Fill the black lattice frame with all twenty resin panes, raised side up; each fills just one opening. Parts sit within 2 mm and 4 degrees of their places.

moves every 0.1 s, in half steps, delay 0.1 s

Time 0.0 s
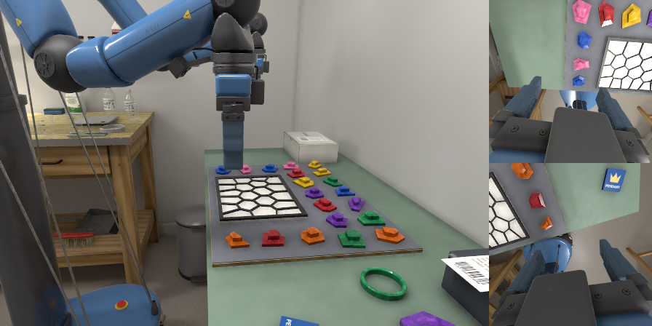C517 R497536372500600500501500400094e423500392 L509529520500600500501500400094e433494515

hold
L497498506500498500500
L490498515500496498500
L480498533501492494500
L468494554501488490500
L451492577502482488500
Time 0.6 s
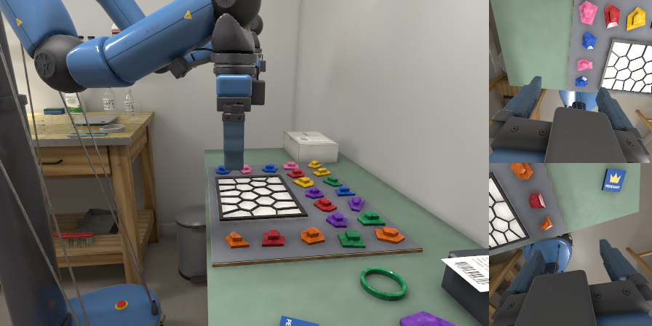C517 R497536372500600500501500400094e423500392 L506528525503600501506500400094e430496516

L435490593504476483500
L422486600504472481500
R498498500 L413484597506470481500
L408482590508470481500
L403480583508470481500
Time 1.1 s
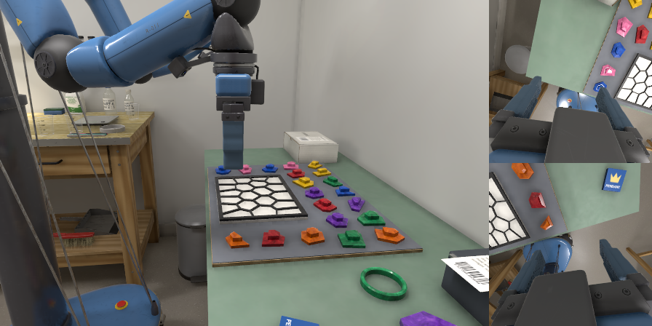C517 R497536372500600500501500400094e423500392 L486525550519598507530501405094e411504522

L396478575510470483500
L392476568512468482500
L400476555512470484500
L414480541510476487500
L439486526509482491500
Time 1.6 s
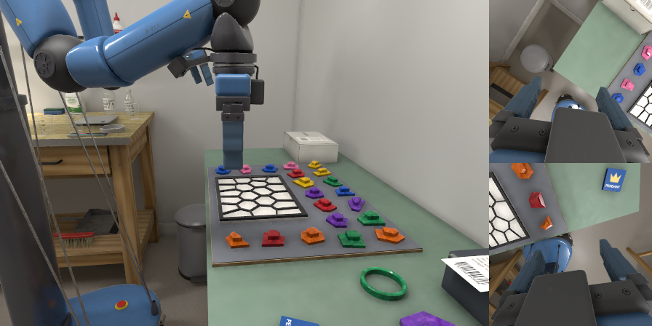C517 R497536372500600500501500400094e423500392 L459518568532592523556501417094e389509517

L464492515505488495500
L481496506
L494498503502498500500
hold
L500500500
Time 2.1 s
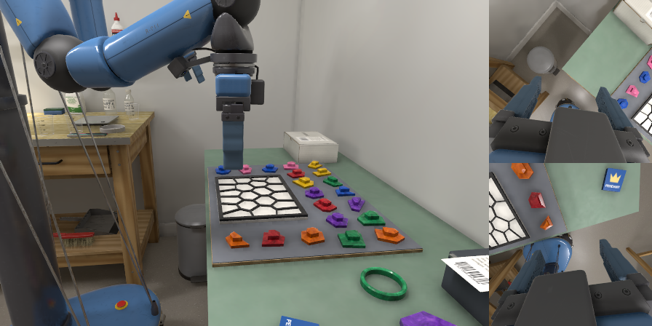C517 R497536372500600500501500400094e423500392 L451517571533590529562502421094e382510512

hold
B502499504
B507496514
B515492528
B523489540
B528487550
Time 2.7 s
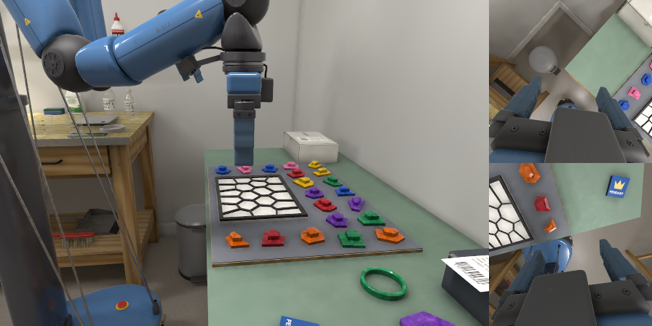C517 R503535376500600500506500400094e429500394 L448516574532590530565502424094e383510511

B532485557
B533484560
B533485560
B531486557
B527487551
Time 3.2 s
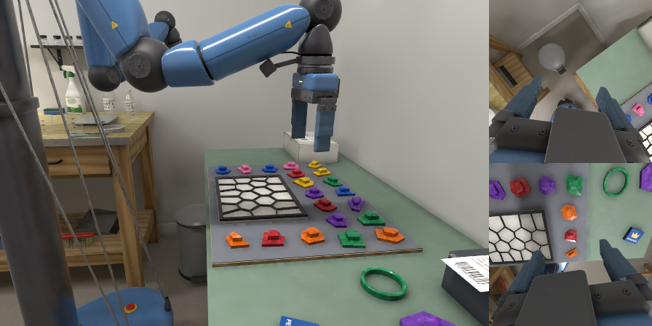C517 R536536401500600500527500404094e459500402 L441517582524590536580502440094e389510507

B521489541
B515493529
B508496516
hold
hold
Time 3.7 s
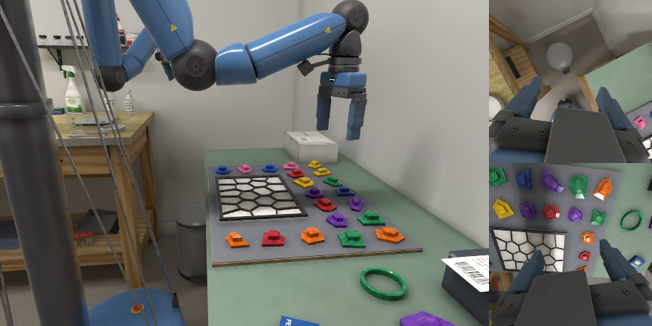C517 R553536421499600500540500408094e476500412 L434517587519590539587502451094e392510506

hold
hold
hold
hold
hold
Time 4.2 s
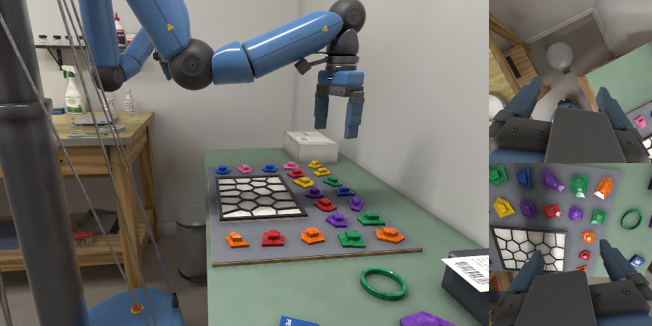C517 R552536421500600500540500408094e476500411 L432517587520590539587502451094e392510506

hold
hold
hold
R512502501500494500460
R532506500500484500460
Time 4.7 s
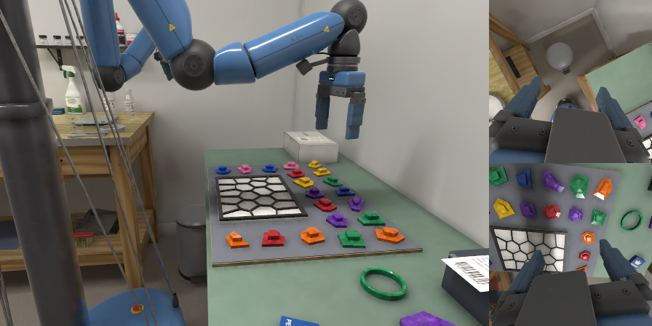C517 R552536421500600500540500408094e476500411 L433517587519590539587502451094e392510506

R560518497500472500460
R584530496500462500460
R592538495500458500472
R586540495500460498500
R562532494500472498500
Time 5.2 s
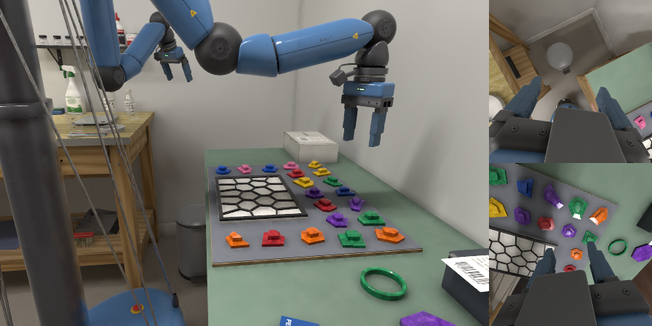C517 R569542420499600500564501423054e491491412 L433517587519590539587502451094e392510506

R536520496500482498500
R516508498
hold
hold
hold
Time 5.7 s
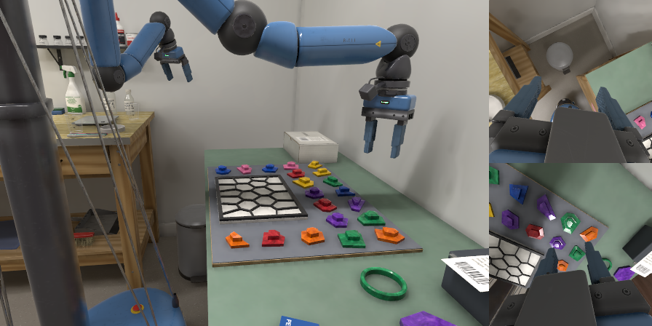C517 R579547419500600500575500434048e499483412 L433517587519590539587502451094e392510506

R500502500
R500508500e500506500 L500506500e500508500
R500518500e500518500 L500520500e500520500
R500532500e500532500 L500532500e500534500
R500542500e502538500 L500542500e500540498
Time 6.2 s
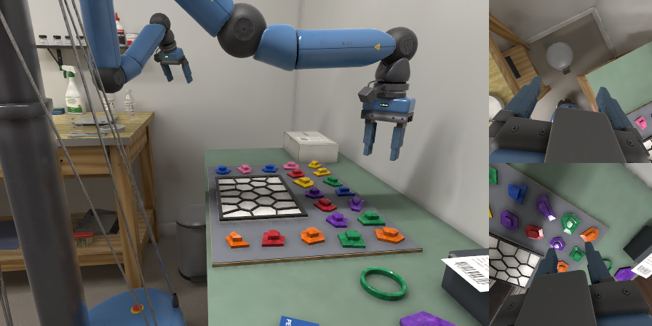C517 R579550419500600500575500433048e499485412 L433519587519590539587502451094e392512506

R500548500e502540500 L500550500e497540494
R500548500e502538500 L500548500e497540494
R500542500e500538500 L500542500e500540498
R500538500e500540500 L500538500e500540500
R500538500e500540500 L498538500e500540500
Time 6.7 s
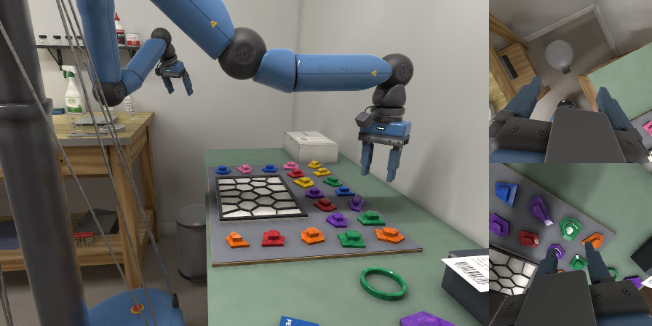C517 R579561419500600500575500433048e499495412 L433530587519590539587502451094e392523505

R498538500e500540500 L498538500e500540500
R500536500e500540500 L500538500e500540500
R500538500e500540500 L500538500e500540502
R500538500e500540500 L500536500e500540502
R498538500e500540500 L500536500e500540502
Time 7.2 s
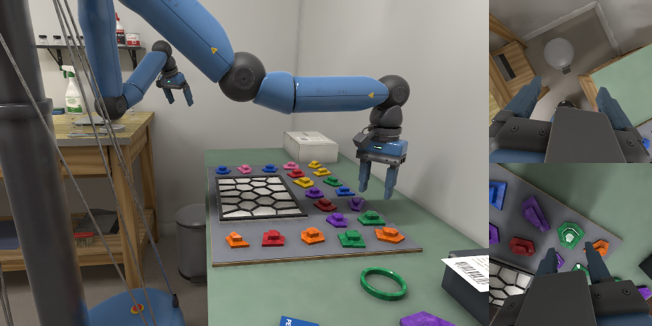C517 R579573420500600500575500433048e499506412 L433542587519590539587502451094e392534505

R500536500e500540500 L500536500e500540502
R500528500e500540500 L500530500e503540506
R500516500e500530500 L500516500e503530508
hold
hold
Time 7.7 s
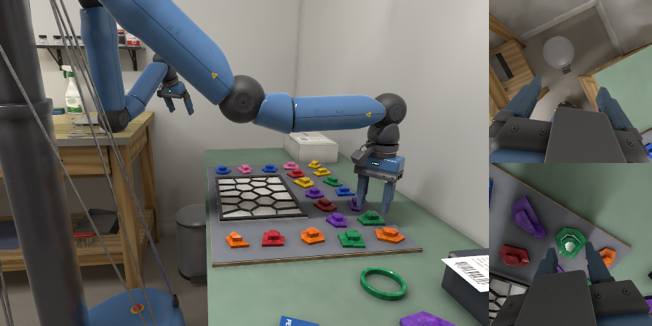C517 R579581420500600500575500433048e499517412 L433551587519590539587502451094e392544506

hold
hold
hold
R500514500500498500500
R502526500502498500500
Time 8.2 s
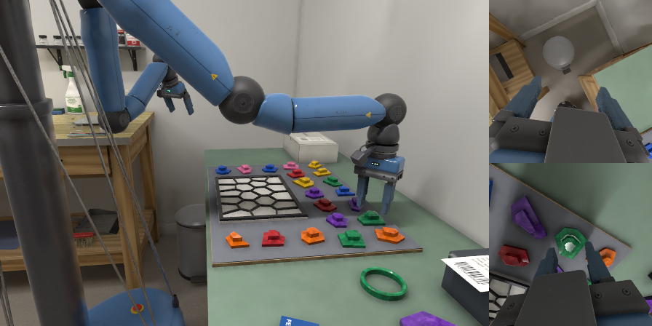C517 R579581420500600500575500433048e499517412 L433551587519590539587502451094e392544506

R502526500
R502518498500500500460
R500510498500500500460
R500502500500500500460
hold
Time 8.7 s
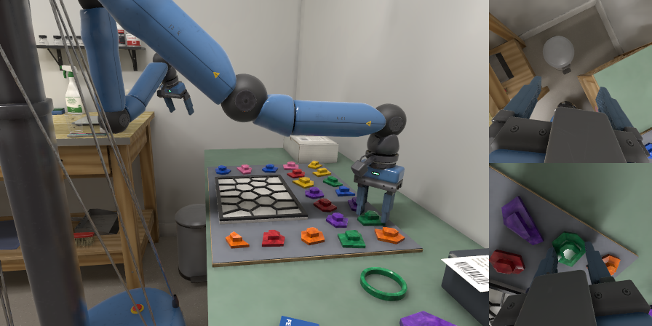C517 R579587419500600500575501434048e500516412 L433551587519590539587502451094e392544506

R500498500500500500465
hold
R500498500
R500490500
R498478500
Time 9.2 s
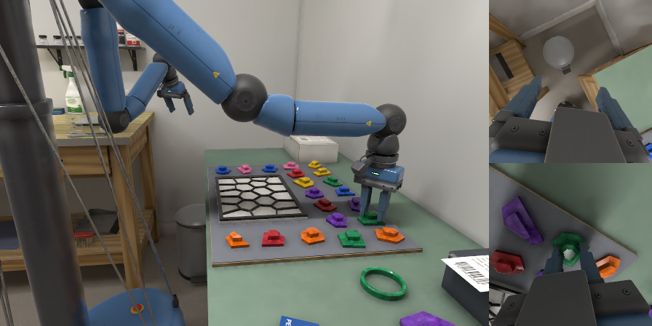C517 R579587419499600500575501434030e501516412 L433551587519590539587502451094e392544506

R488470501
R474466503
R452472504500498500500
R428480507
R401490510500496500500
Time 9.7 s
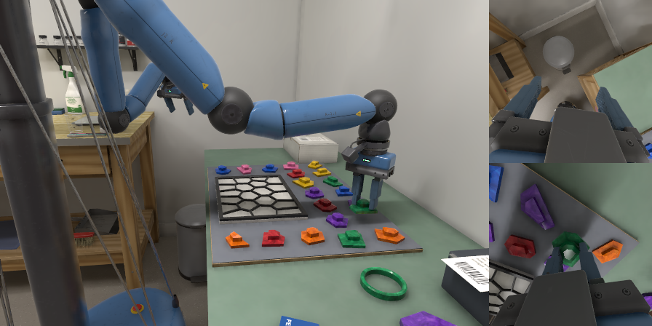C517 R571579420500600500576500435030e494522412 L433551587519590539587502451094e392544506

R380496511
R370500512500496502500
R369502512500494502500
R370502512
R374502512500496502500
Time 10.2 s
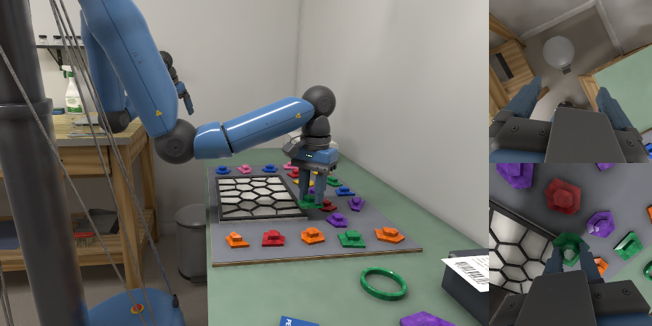C517 R539578423501600500578500438030e465539411 L433551587519590539587502451094e392544506

R392502509500496502500
R414502509500496502500
R442506505
R466512504
R486520502
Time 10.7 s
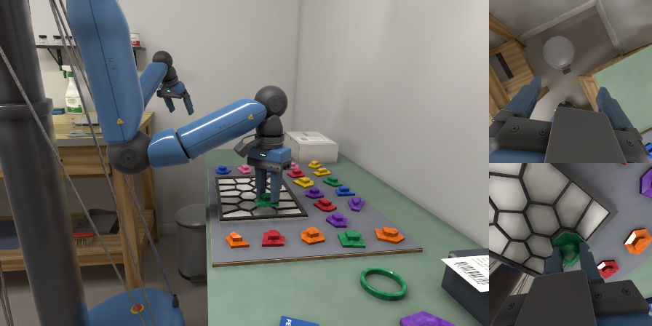C517 R515579425500600500580500440030e442544408 L433551587519590539587502451094e392544506

R496524500
R500514500
hold
hold
R500502498
R500506498
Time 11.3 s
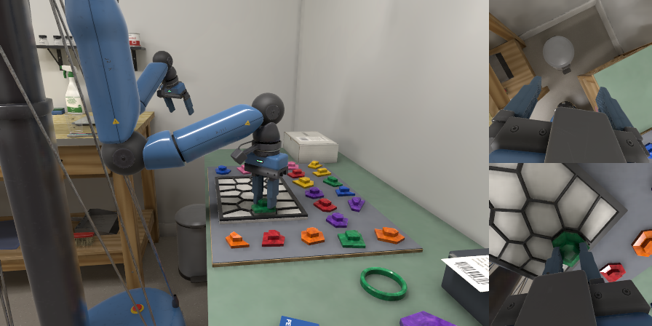C517 R514582426500600501580500440030e439544407 L433551587519590539587502451094e392544506

R500508498
R500508500
R500508500
R500508500500500500510
R500504500500500500509
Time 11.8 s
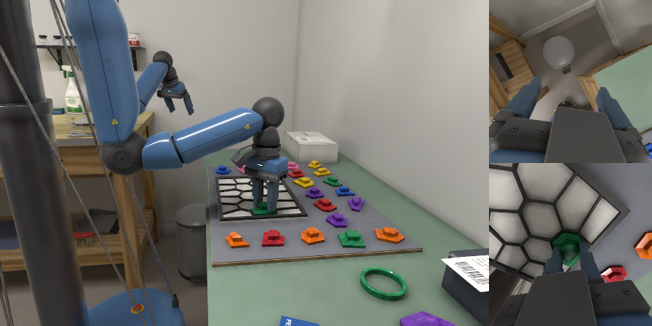C517 R514585425500600500580500440030e438544407 L433551587519590539587502451094e392544506

hold
hold
hold
hold
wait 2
R500486500
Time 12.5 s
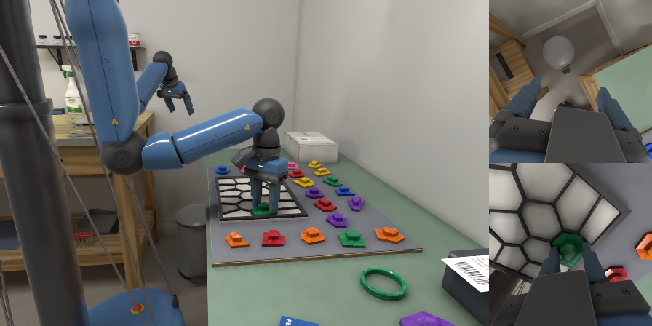C517 R514585425500600500580500440039e438544407 L433551587519590539587502451094e392544506

R502472500500498500503
R514472496
R532482494500494500500
R561492488500490500500
R589498483500484500500
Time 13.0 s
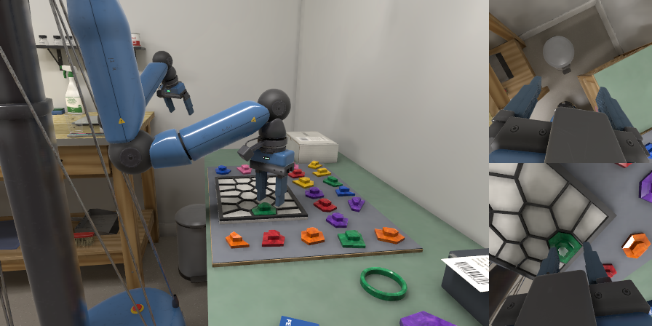C517 R519580425500600501582500443042e443544408 L433551587519590539587502451094e392544506

R610500480500480500500
R622500479498480500500
R616498480498480498500
R600498481500482498500
R571506487500488498500
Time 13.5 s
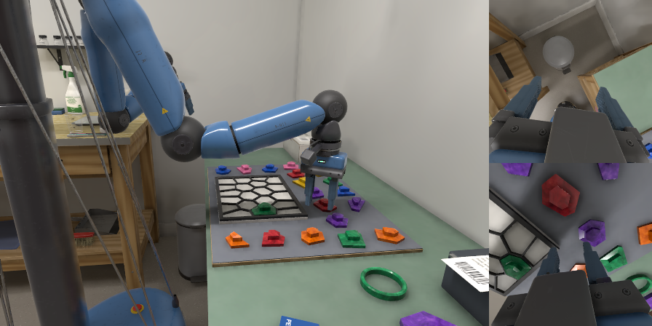C517 R549580419499600500591501459042e469537410 L433551587519590539587502451094e392544506

R541512491500494498500
R518510496500496498500
hold
hold
hold
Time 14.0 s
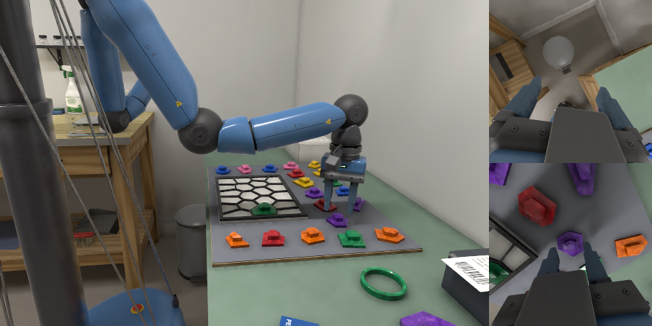C517 R557582417500600500593500463042e478533410 L433551587519590539587502451094e392544506

R498512502
R498522500500502500500
R500524500
R500518500500500500460
R500510500500500500460
